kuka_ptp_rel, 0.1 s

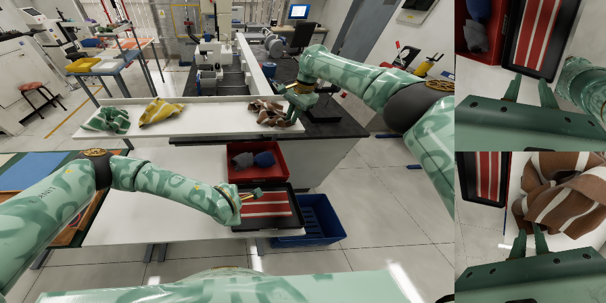R joints 94 27 -96 45 129 -105 -64, 612 -292 318, 0 1 -100, 90 43 1, 17. L joints 71 12 -107 115 65 -90 50, 327 -46 160, 33 -23 -92, -94 -3 -33, 35. Torso joints 452. Base. Head -3 48. Camera 112 -4 688, 67 -3 -74, -5 -100 0

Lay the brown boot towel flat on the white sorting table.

R: PTP_REL {A1 -0.04, A2 -0.80, A3 0.17, A4 -1.43, A5 0.12, A6 -0.29, A7 -0.47}
R: GRIP(44.3)
